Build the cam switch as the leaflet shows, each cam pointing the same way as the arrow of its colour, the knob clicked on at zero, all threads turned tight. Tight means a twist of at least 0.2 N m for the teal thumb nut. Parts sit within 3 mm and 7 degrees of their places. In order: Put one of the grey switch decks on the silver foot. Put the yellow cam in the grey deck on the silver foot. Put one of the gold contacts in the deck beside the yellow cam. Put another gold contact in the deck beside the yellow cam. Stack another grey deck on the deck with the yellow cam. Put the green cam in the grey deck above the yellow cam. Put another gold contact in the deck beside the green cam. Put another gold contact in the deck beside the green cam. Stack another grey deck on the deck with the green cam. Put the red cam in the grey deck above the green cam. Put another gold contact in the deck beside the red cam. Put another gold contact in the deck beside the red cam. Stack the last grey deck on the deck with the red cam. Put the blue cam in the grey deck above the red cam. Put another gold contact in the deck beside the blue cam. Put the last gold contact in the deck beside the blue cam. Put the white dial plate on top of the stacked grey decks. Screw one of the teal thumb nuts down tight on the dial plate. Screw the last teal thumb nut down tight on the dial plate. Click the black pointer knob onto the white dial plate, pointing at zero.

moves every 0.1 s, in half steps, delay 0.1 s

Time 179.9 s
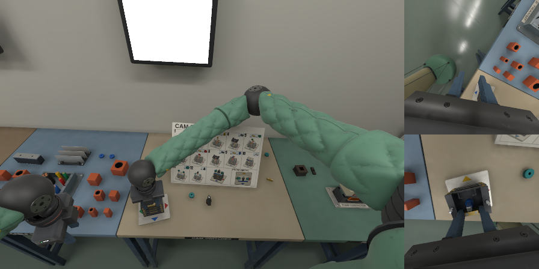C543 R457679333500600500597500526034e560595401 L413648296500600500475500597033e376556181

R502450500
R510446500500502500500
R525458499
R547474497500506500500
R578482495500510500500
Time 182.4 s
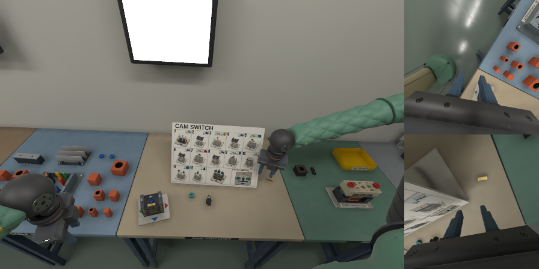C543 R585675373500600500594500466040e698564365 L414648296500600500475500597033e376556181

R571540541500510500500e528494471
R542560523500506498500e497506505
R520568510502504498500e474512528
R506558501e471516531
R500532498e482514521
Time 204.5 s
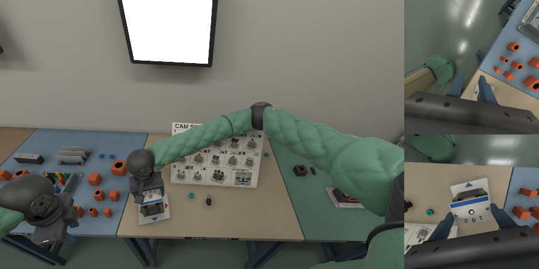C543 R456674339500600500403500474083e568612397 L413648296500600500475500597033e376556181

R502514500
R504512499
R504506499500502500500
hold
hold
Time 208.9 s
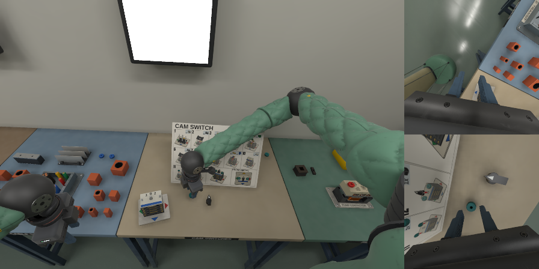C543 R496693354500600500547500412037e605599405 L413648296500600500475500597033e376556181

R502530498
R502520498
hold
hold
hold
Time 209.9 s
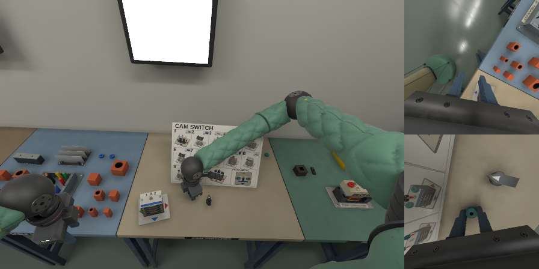C543 R496699354500600500547500412025e604602404 L413648296500600500475500597033e376556181

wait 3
R502484498
R500470498500496500500
R490460500500484500500e480478506
R479458502500470500500e468472508
R462456507500448500500
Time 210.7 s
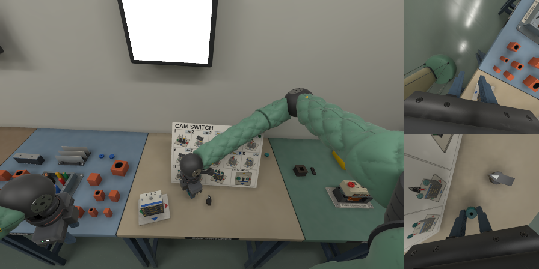C543 R494692355500600500556500417025e603597405 L413648296500600500475500597033e376556181

R447454508500430500500
R437452510500418498500
R433450511500412500500
R431448509500410500500e428460504
R433446509500410500500e428456502
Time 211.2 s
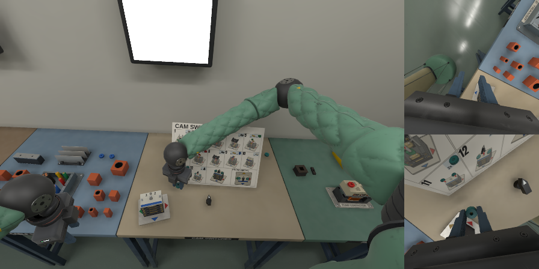C543 R478681358500600500597500475025e588588407 L413648296500600500475500597033e376556181

R433444511500408500500e427460498
R433446511500408500500e433462497
R436452502500408500500
R440458492500408500500
R449470469500408500500
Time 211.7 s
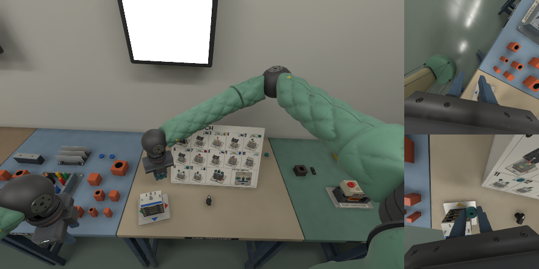C543 R460668359500600500584500555025e572577407 L413648296500600500475500597033e376556180

R458482447500410502500
R465492430500410500500
R470496423500412500500e425496479
R476498426500422500500e429498478
R481500441500436502500e443498480
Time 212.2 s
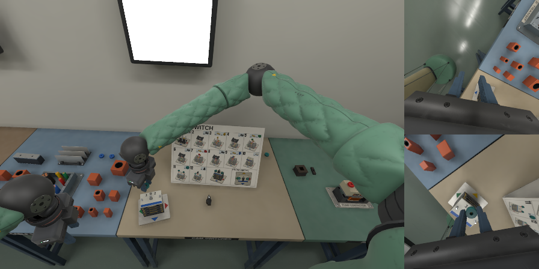C543 R450666342500600500521500598025e555575403 L413648296500600500475500597033e376555180

R487506461500456502500e462506486
R494512476500474500500e472516488
R500514488500488500500e483516493
R503510496e487516493
R504504501
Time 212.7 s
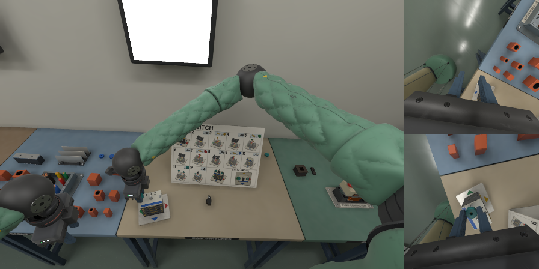C543 R448669336500600500497500600025e550576401 L413648296500600500475500597033e376555181

R504502501
R502498500500500500500
hold
hold
hold
hold
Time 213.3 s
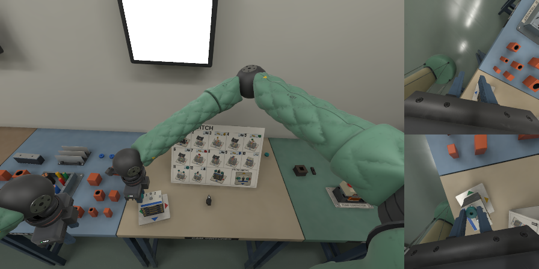C543 R448670336500600500498500600025e550576401 L413648296500600500475500597033e376556181

hold
R506498501
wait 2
R504496501
hold
R502498500
R502504500
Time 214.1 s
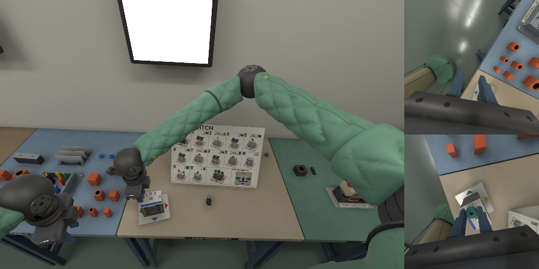C543 R448670336500600500498500600025e550576401 L413648296500600500475500597033e376556181

R502510500
R504512499
R504512499
R502512498
R502512500
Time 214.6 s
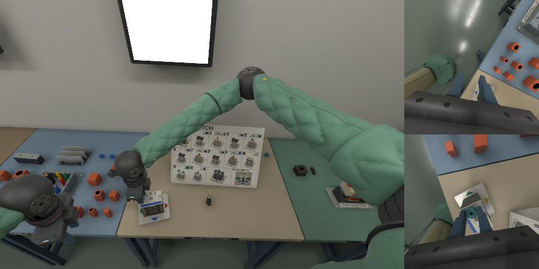C543 R448673336500600500498500600025e550578400 L413648296500600500475500597033e376556181

hold
hold
hold
Re487492495
Re475468493
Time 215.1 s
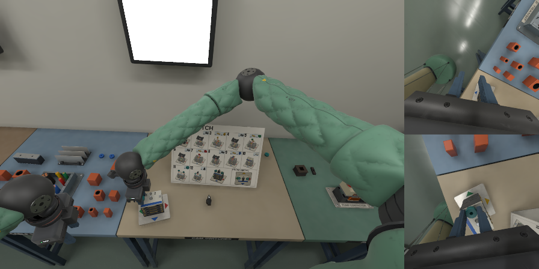C543 R448674336500600500498500600024e550578400 L413648296500600500475500597033e376556181

Re469450492
Re465444489
Re464442487
Re464442485 Le499504514
Re468452486
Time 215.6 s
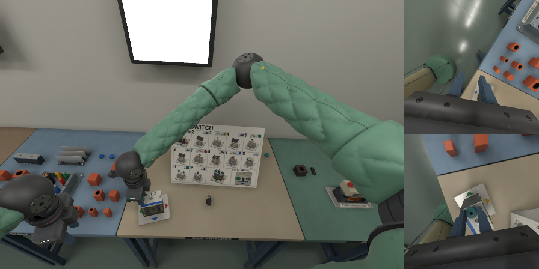C543 R448674336500600500498500600024e543562398 L413648296500600500475500597033e376556181

hold
hold
hold
hold
R504498501500546500500
R502498498500592500500e493520496
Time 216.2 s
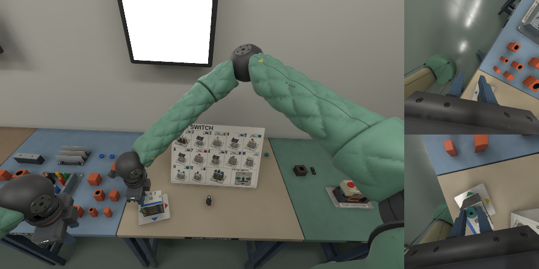C543 R448674336500600500501500600024e542559398 L413648296500600500475500597033e376555181

R502498498500614500500
R502498498500616500500
R502498498500618500500e498522500
R502498500500614500500
R502498500500618500500
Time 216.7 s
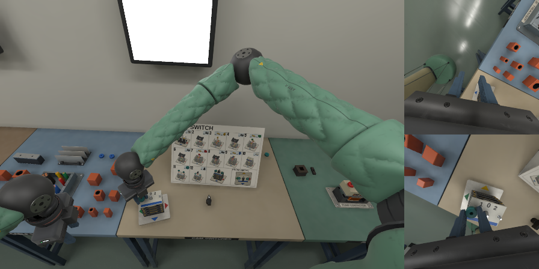C543 R448674336500600500585500553024e543562398 L413648296500600500475500597033e376556181

R502498500500618500500e498520500
R502498500500616500500
R502498500502618500500
R502498500500616500500e495522497
R502498500500614500500
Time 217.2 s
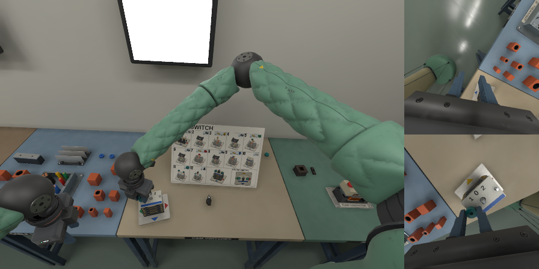C543 R448674336500600500588500452024e544566399 L413648296500600500475500597033e376556181

R502498502500614500500
R504498503500618500500
R504498503500618500500e498528498
R504498503500616500500
R504498501500616500500e496520497
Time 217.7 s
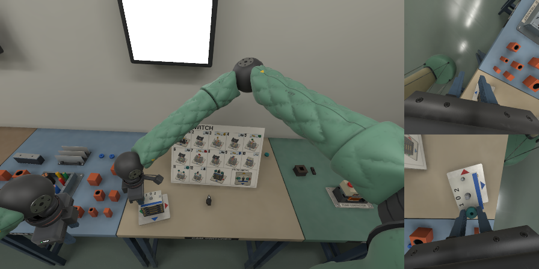C543 R447674336500600500504500400024e546570400 L413648296500600500475500597033e376556181

R504498503500618500500
R504498503500618500500
R504498503500618500500
R504498501500614500500e500526498
R504498501500618500500
